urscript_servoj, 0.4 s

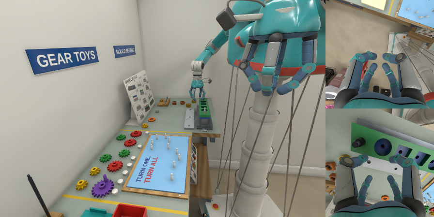R joints 3 69 -46 127 46 -73 7, 228 -359 122, 0 0 -100, 68 73 0, 64, tips 0 -42 123, 36 0 123, 0 36 123, -35 0 123. L joints 32 100 -29 129 -80 84 -2, 314 414 398, 1 0 -100, 72 -70 0, 21, tips 0 18 123, 18 0 123, 0 -17 123, -17 0 123. Torso joints 652. Base. Camera 510 667 477, -3 -93 -37, -100 6 -7
servoj([0.0597, 1.1992, -0.8049, 2.2109, 0.8010, -1.2807, 0.1291]) # right
rq_move(125) # right
set_thumb([0.000, -0.042, 0.123]) # right
set_index([0.036, 0.000, 0.123]) # right
set_middle([0.000, 0.036, 0.123]) # right
set_ring([-0.035, 0.000, 0.123]) # right
servoj([0.5593, 1.7503, -0.5084, 2.2459, -1.3988, 1.4705, -0.0368]) # left
rq_move(212) # left
set_thumb([0.000, 0.018, 0.123]) # left
set_index([0.018, 0.000, 0.123]) # left
set_middle([0.000, -0.017, 0.123]) # left
set_ring([-0.017, 0.000, 0.123]) # left
set_torso([0.652])
set_base([0.000, 0.000, 0.0000])

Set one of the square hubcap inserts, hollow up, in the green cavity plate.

servoj([0.0908, 1.3684, -0.8198, 2.0205, 1.0076, -1.0483, -0.3990]) # right
rq_move(175) # right
set_thumb([0.000, -0.030, 0.123]) # right
set_index([0.024, 0.000, 0.122]) # right
set_middle([0.000, 0.024, 0.122]) # right
set_ring([-0.024, 0.000, 0.122]) # right
rq_move(211) # left
set_thumb([0.000, 0.018, 0.122]) # left
set_middle([0.000, -0.017, 0.122]) # left
set_ring([-0.018, 0.000, 0.123]) # left
set_base([0.000, 0.000, 0.0005])
